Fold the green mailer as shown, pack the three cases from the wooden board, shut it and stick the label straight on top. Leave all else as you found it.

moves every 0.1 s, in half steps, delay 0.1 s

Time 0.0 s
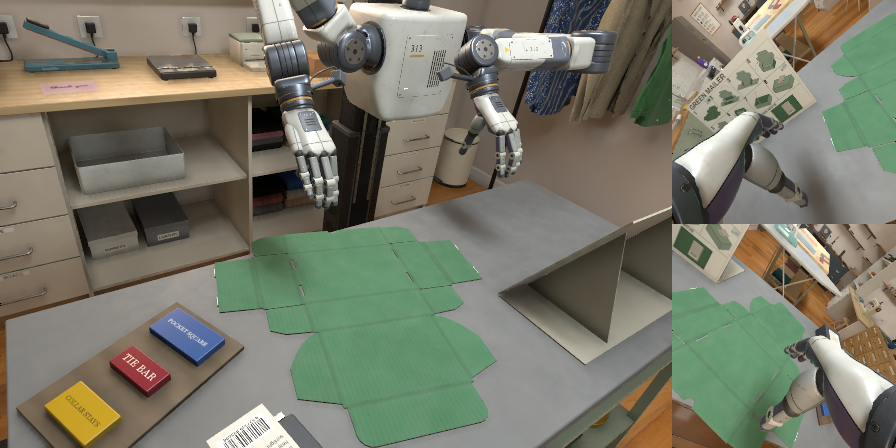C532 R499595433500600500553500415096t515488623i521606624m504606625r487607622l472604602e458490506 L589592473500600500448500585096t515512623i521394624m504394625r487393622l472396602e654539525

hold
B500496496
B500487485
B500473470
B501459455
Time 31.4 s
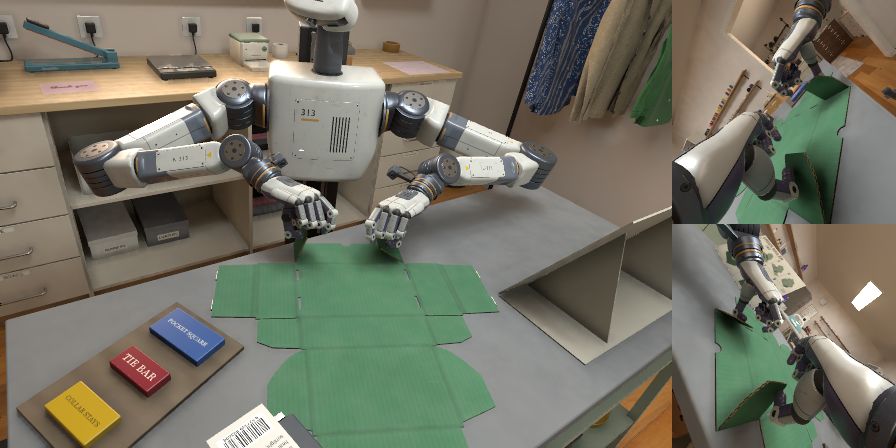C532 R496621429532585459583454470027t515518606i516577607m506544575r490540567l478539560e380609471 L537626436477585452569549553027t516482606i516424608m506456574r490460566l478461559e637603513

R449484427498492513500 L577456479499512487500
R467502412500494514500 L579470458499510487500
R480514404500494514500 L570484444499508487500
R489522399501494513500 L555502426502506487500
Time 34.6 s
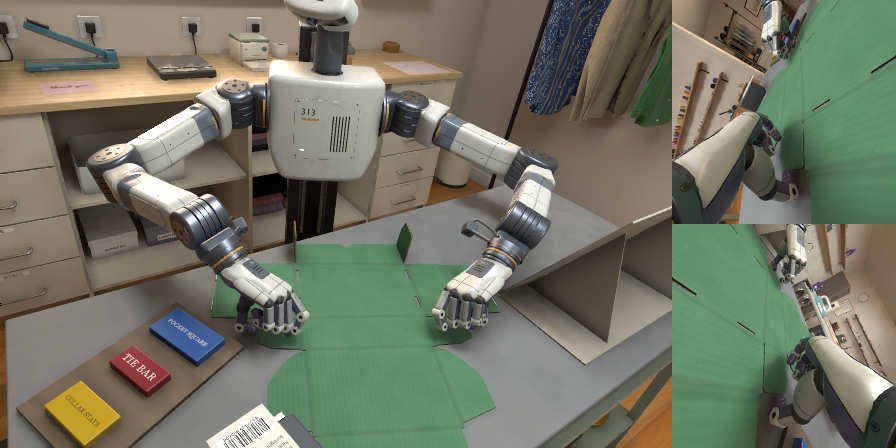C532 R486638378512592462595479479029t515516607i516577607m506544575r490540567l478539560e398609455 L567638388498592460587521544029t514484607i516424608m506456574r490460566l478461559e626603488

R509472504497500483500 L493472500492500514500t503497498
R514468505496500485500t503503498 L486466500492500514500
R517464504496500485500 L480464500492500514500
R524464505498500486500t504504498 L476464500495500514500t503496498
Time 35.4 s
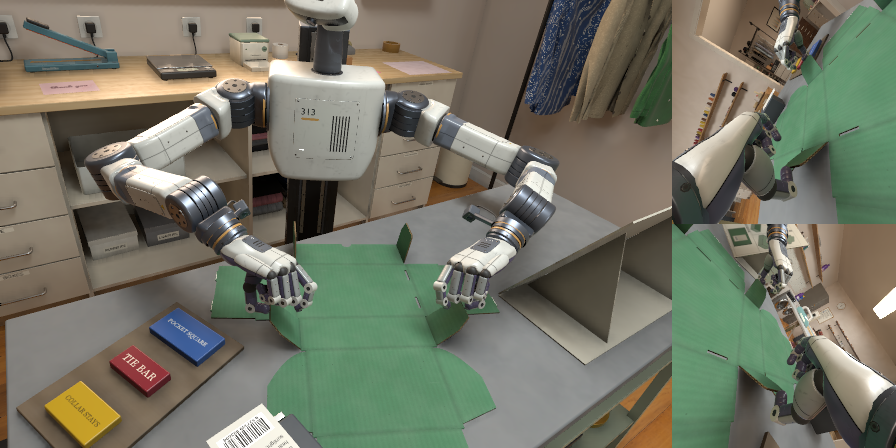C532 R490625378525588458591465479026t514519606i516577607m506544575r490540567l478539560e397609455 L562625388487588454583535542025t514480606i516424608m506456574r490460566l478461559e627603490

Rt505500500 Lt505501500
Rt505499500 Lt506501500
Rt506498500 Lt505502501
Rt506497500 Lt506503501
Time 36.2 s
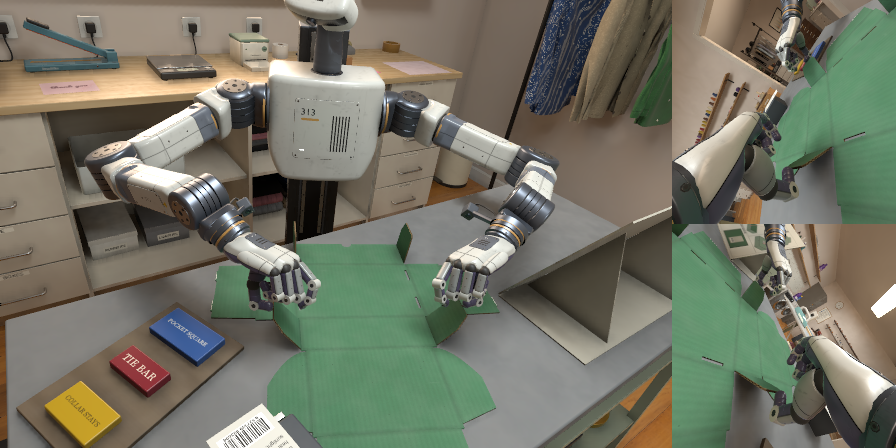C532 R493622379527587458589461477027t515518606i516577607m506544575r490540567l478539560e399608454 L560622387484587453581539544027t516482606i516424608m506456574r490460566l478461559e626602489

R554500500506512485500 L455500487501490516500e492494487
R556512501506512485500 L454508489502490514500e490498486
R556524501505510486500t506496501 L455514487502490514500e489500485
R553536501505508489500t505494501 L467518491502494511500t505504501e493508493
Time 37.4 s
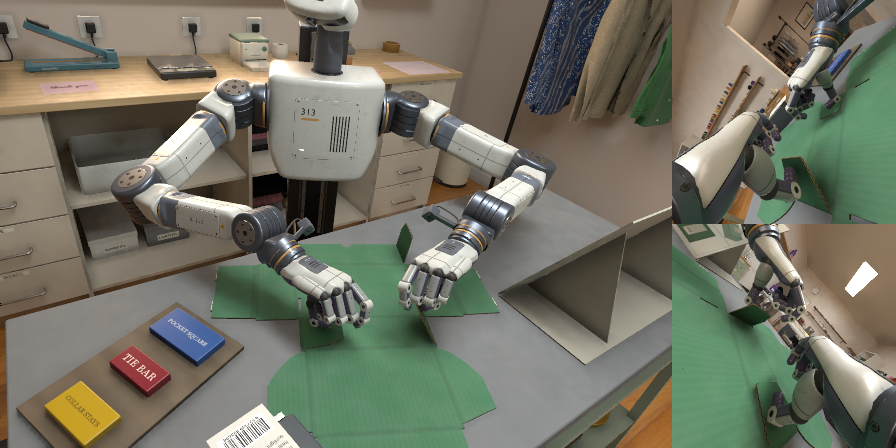C532 R515633380534584459577450460029t517516607i516577607m506544575r490540567l478539560e411618451 L543625384477585452569549553028t517484607i516424608m506456574r490460566l478461559e622603483

Rt498500499 L475538494502492504500t498500499
L482542494502492504500
R500504497t499500500 L486538495500492503500
R488484496497496500500 L493526495
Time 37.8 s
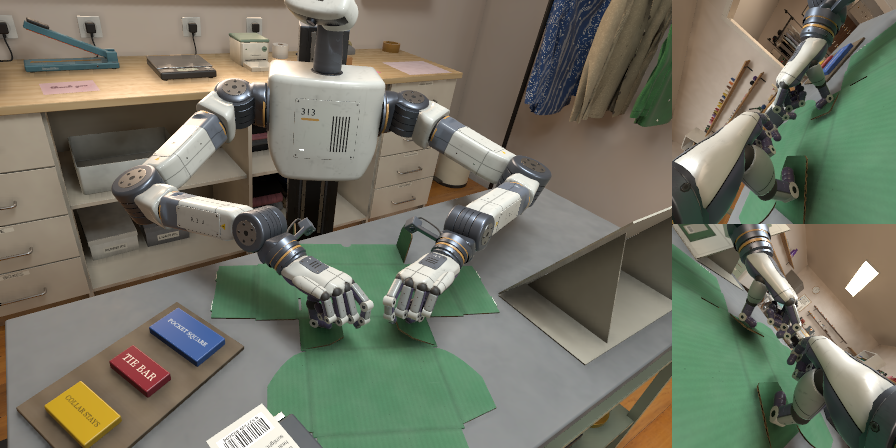C532 R515633380534585459577450460028t515517606i516577607m506544575r490540567l478539560e411618451 L538632383477585452565550557027t515483606i516424608m506456574r490460566l478461559e619606481

R473458496496492502500 L500510497500498500500
R454442496497488505500 L510486500501504498500
R441442500497486508500 L525462503500508497500t502501500
R429450513495486511500t501500500e446452518 L544442507496512495500
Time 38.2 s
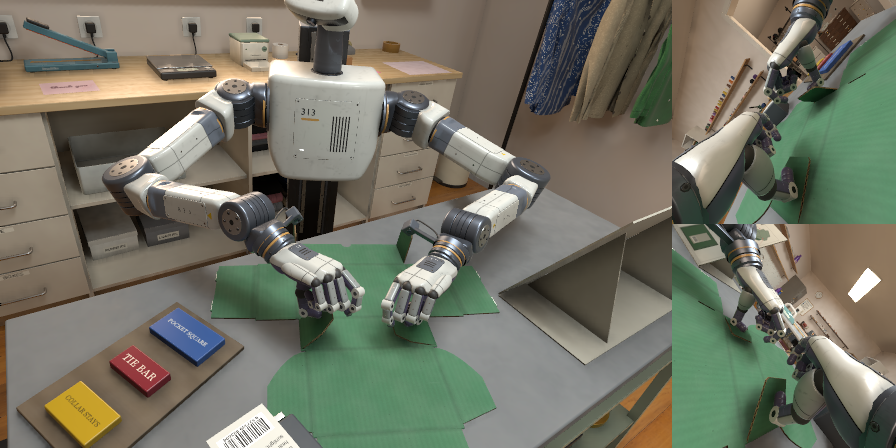C532 R507624379534585459581452466028t515517606i516577607m506544575r490540567l478539560e405611451 L540630383477585452566549556027t515482606i516424608m506456574r490460566l478461559e620605482

R420456529495488514500 L556440515497514490500
R413474539497490515500 L565446529498514489500
R409490541498492513500 L571456546499512487500
R410508544500492514500 L576472559500510486500e545478564
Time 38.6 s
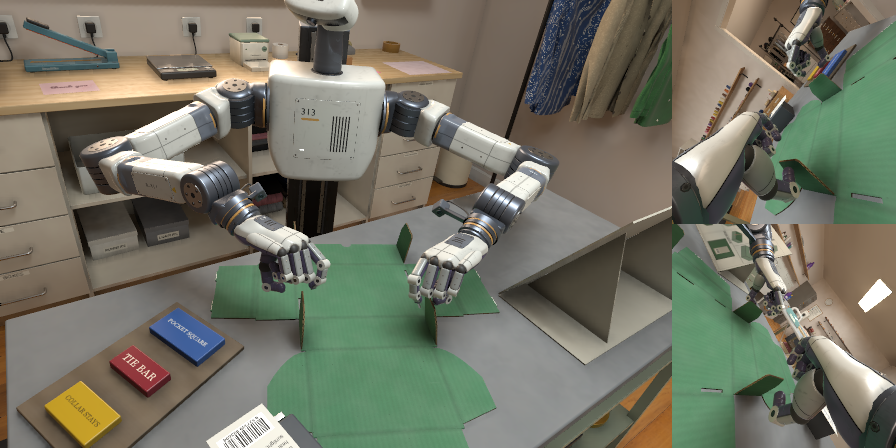C532 R490618386529586458587458474028t516517606i516577607m506544575r490540567l478539560e392605458 L552620388479586453574545549028t516483606i516424608m506456574r490460566l478461559e626600489

R410520546501494516500 L575488564500508486500
R410526546503494517500 L578506566503508485500
R411530545503494517500 L577520567506506485500
R422536540503496517500 L576526566506506485500
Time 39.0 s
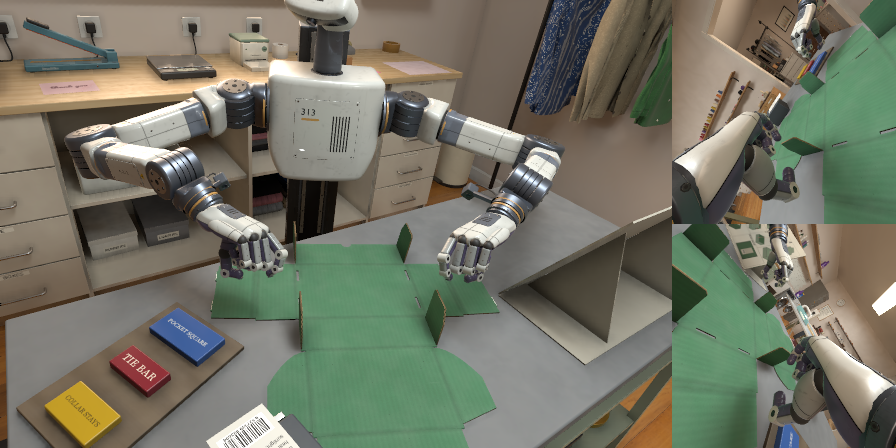C532 R473622395521589460592468478028t516517606i516577607m506544575r490540567l478539560e380604470 L568620401486588455581537546028t516483606i516424608m506456574r490460566l478461559e634598503

R433542536503496517500 L574528565506506485500
R447552526504498515500 L567536561506504485500
R463556518505498511500 L559542552508504486500
R480544508503500507500 L545552537507502487500
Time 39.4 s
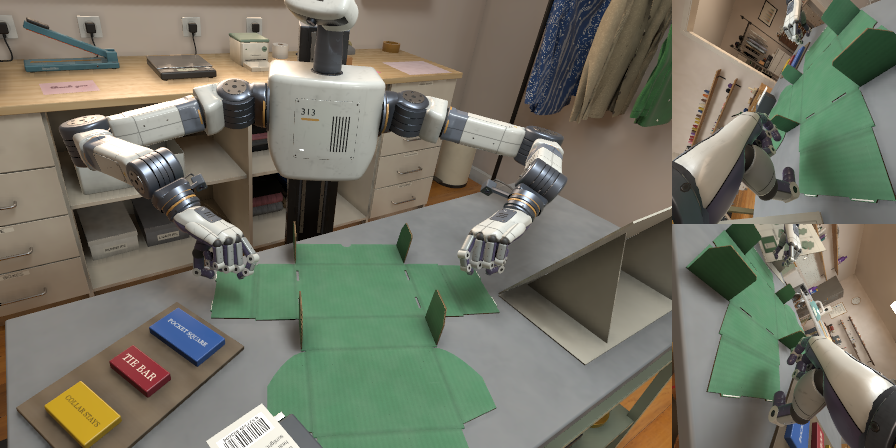C532 R461632401513591462595478479028t516517606i516577607m506544575r490540567l478539560e374604478 L581626414494591458586526544028t516483606i516424608m506456574r490460566l478461559e639597516

L531556525505502489500
R500504500 L517542514
L508520506502500497500
hold
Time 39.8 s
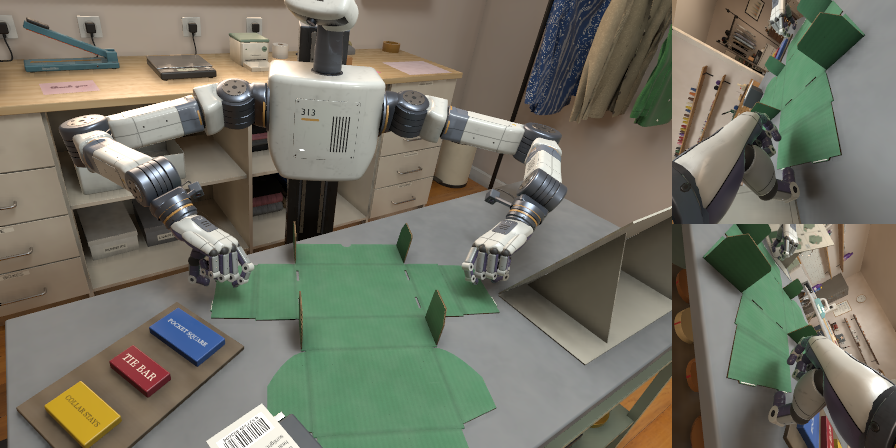C532 R460634401512592462595479479028t516517606i516577607m506544575r490540567l478539560e373604479 L586634417498592460587521544028t516483606i516424608m506456574r490460566l478461559e640598520

hold
hold
R500508500 L500508500
R502516501e499500502 L499516502
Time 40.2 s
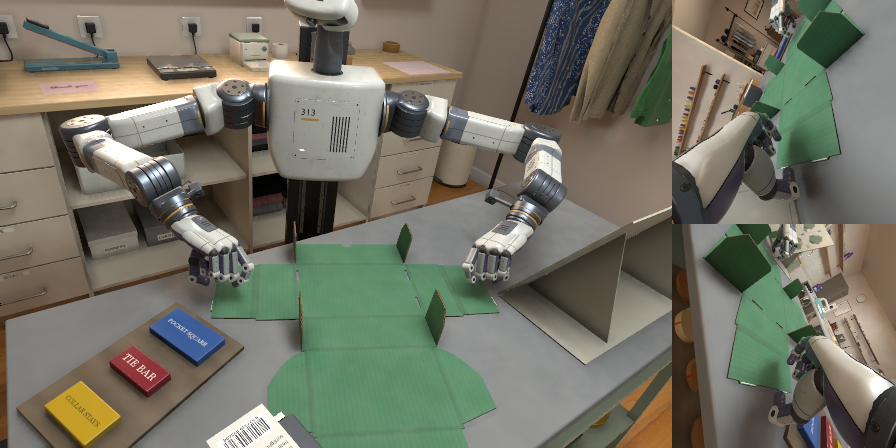C532 R460635401512592462595479479028t516517606i516577607m506544575r490540567l478539560e373604479 L586635417498592460587521544028t516483606i516424608m506456574r490460566l478461559e640598520

R502522501e500498500 L499522502
R503520500 L499520502
R507514500 L496514499
R512506501 L488506499
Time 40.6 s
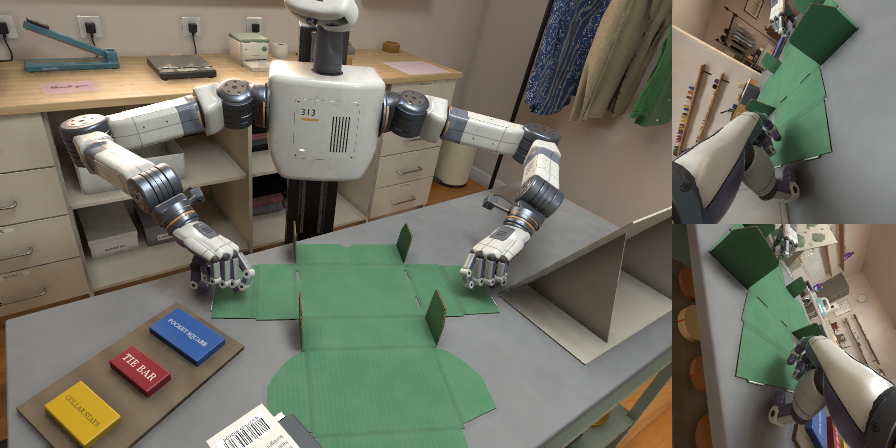C532 R461638401512592462595479479028t516517606i516577607m506544575r490540567l478539560e373604479 L586638417498592460587521545028t516483606i516424608m506456574r490460566l478461559e640598520

R516504502 L482504497
R516504502 L483502496e498494489
R512502501 L488502496t501500500
R509502501
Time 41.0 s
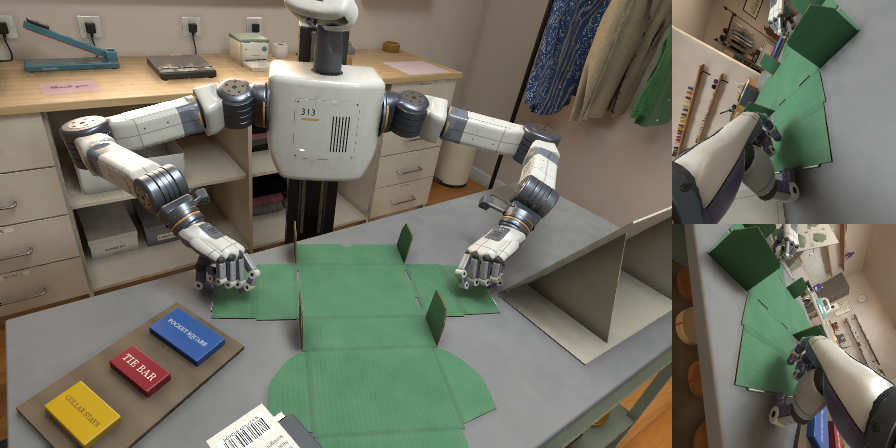C532 R463638402511592462595479479028t515517607i516577607m506544575r490540567l478539560e374605478 L583638417499592461587520544028t515484607i516424608m506456574r490460566l478461559e639598519

R507494500499500494500 L494496498498500506500
R507486500498500489500 L494486498495500511500t501498499
R509476501497500483500t502502499 L491476499492500514500t502497499
R510468503496500482500t503503498 L487468501491500516500
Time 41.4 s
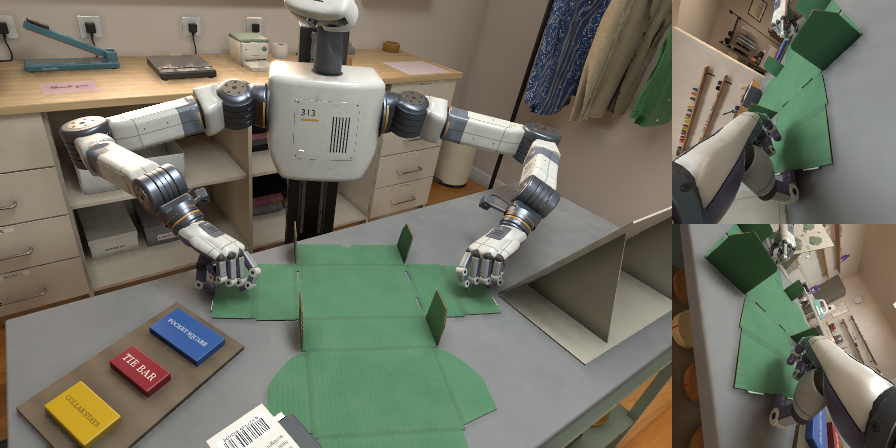C532 R463637402515591461595475479030t515515608i516577607m506544575r490540567l478539560e374605479 L583636417495591459586525544030t515485607i516424608m506456574r490460566l478461559e640598519

R514464505496500482500t503504498 L483464500493500517500
R521462505497500483500 L477462498493500517500t503496498
R528464505499500484500t504505497 L471464496495500514500t504495497
R535466506499500487500 L464466496496500512500t505495497
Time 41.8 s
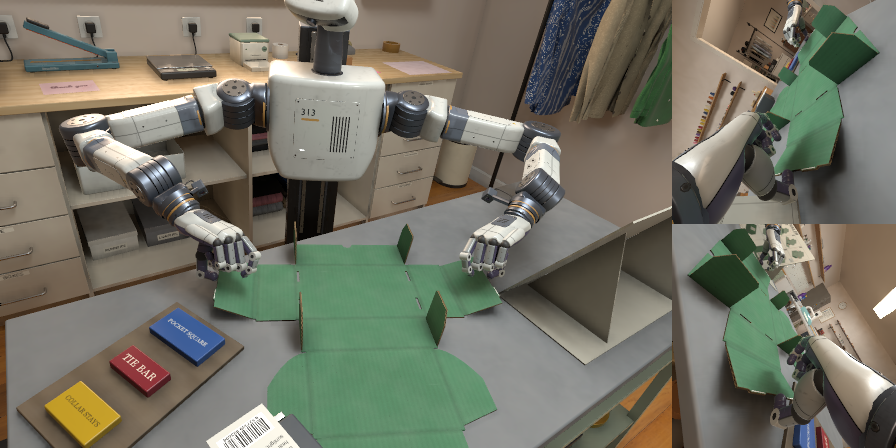C532 R465628402525587458591464480029t513516607i516577607m506544575r490540567l478539560e372604481 L581628417486587453583536543029t513484607i516424608m506456574r490460566l478461559e640597522

R541472505499498487500t506505498 L459472495496502512500
R545480505498498489500 L456478493496502512500t506497498
R545486505499500487500t507501499 L455486495496500512500t506500499
R544488507498500486500t506498500 L455488495493500513500t506502500
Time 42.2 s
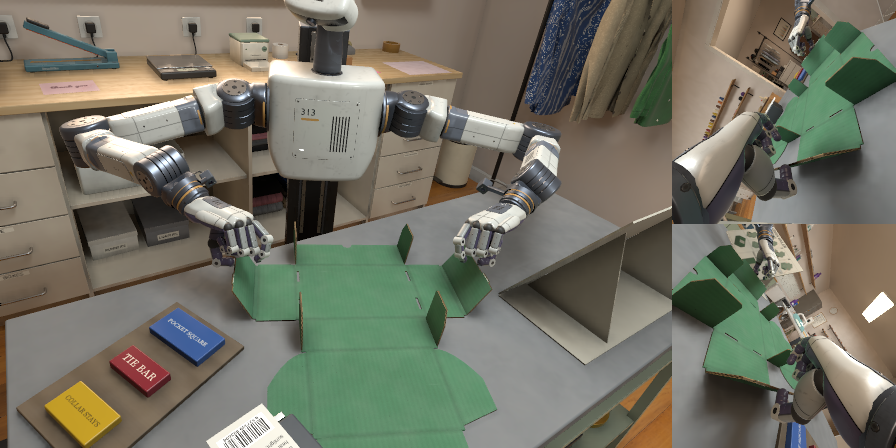C532 R473621403532585457588457481023t515522604i516577607m506544575r490540567l478539560e374604478 L574621416480585451581543541022t515478604i516424608m506456574r490460566l478461559e640597520

R535490506498500486500t506497501 L464490496493500513500t506504501
R523490506499500487500t505496501 L477490498496500512500
R502486501t504495501 L499484502t504505501
R480478498500500500500t502496501 L518478503499500502500t502504501
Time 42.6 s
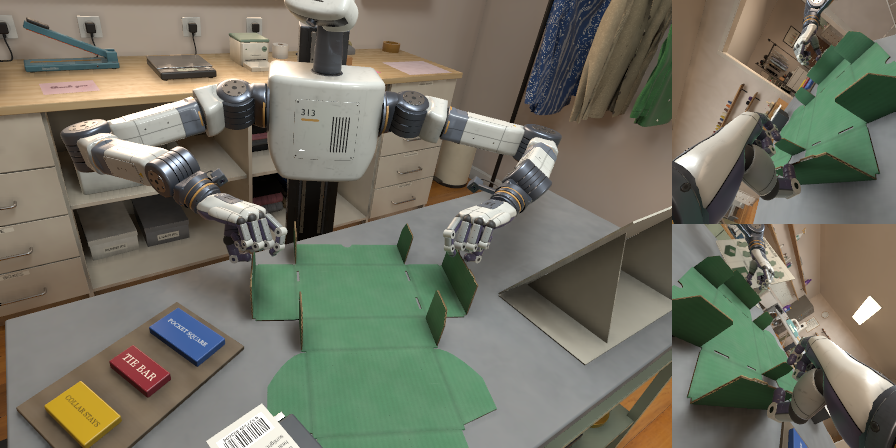C532 R478619404538582457585451481025t519520605i516577607m506544575r490540567l478539560e375606477 L569619415474582449578549540025t519480605i516424608m506456574r490460566l478461559e639598519

R465462494500502507500t500496501e487472511 L534462504502500494500t500504501
R460452494502502511500t497498500 L541454505505500489500t497501500
R472464497501500508500t496500500 L529464504t496500500
Rt496501500 Lt496499500
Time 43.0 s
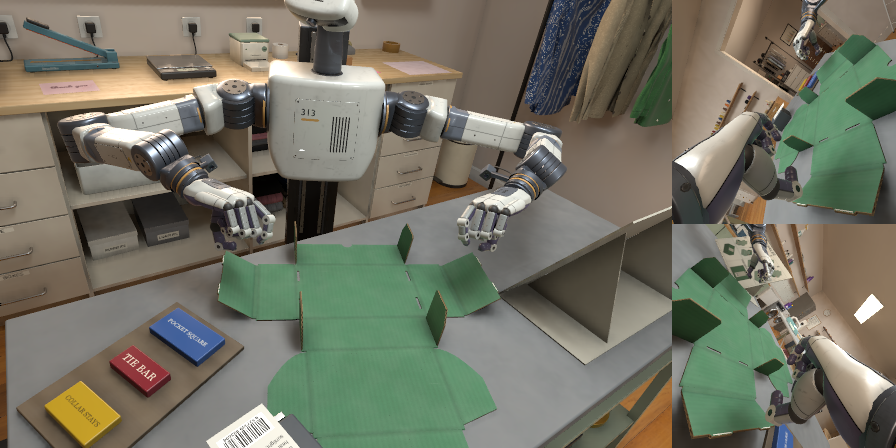C532 R471611403533584457587455480028t518517607i516577607m506544575r490540567l478539560e373601478 L576611416478584451580545540028t518483607i516424608m506456574r490460566l478461559e640595520

hold
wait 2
Rt500500501i500501502
Rt501496508i500507510m500501511r500499504l501500501
Rt502486515i501518517m499509531r499502524l502497513
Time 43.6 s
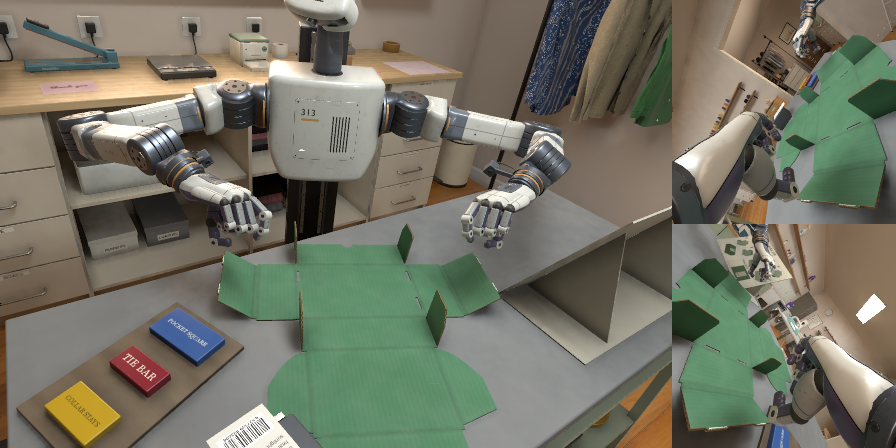C532 R470611403533584457587456481028t516517607i516577608m506544575r490540567l478539560e373601478 L576611416478584451580544541027t516483607i516424608m506456574r490460566l478461559e640595520

Rt498476515i502521514m498537547r497527550l499509537
Rt498476508i504517507m498559538r498561550l493541547
Rt499485502i504508501m499553519r499561530l492565529
Rt500494500i503503500m500531503r500537508l494555507
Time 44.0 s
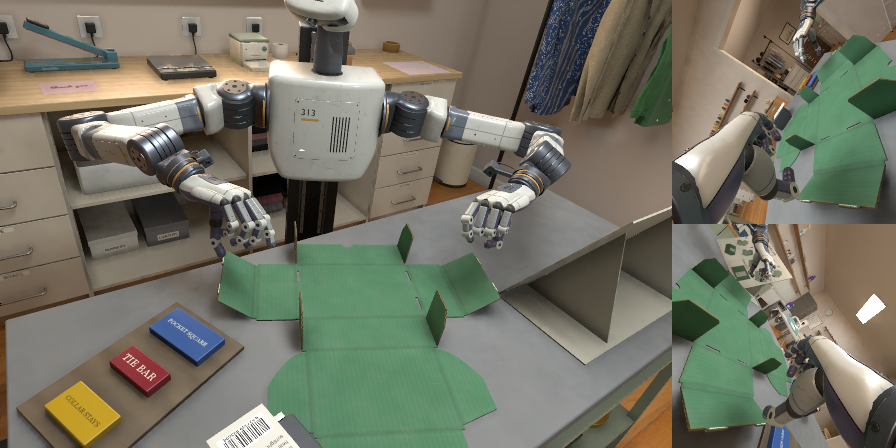C532 R470611403533584457587456481086t515493623i519601625m504587625r487577622l475559606e373601478 L576611416478584451580544541027t516483607i516424608m506456574r490460566l478461559e640595520

Rt500497500i502504500m500511500r500516498l499526495
Rr500508498l500510495
hold
hold
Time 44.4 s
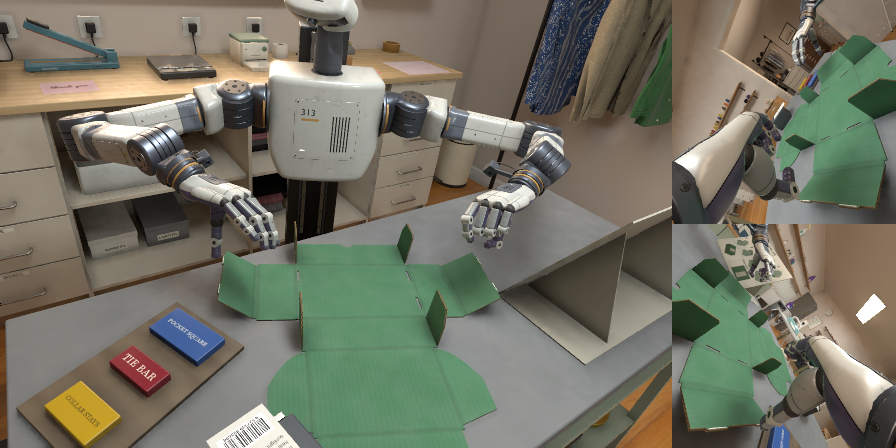C532 R470611403533584457587456481096t515488623i521605624m504606626r488605622l472602604e373601478 L576611416478584451580544541027t516483607i516424608m506456574r490460566l478461559e640595520

R496502499t500511501i500483501m500488499r500488500l500491505 L480502498510488500500
R492504501501498498500l500491505 L460502498519476501500
R489506502500498497500t500514501i500486501m500489500r500488500l500490505 L444502496523468502500
R488506503500498497500t500512500i500488500m500487500r500488500l500489502 L446502496523468502500e492480460
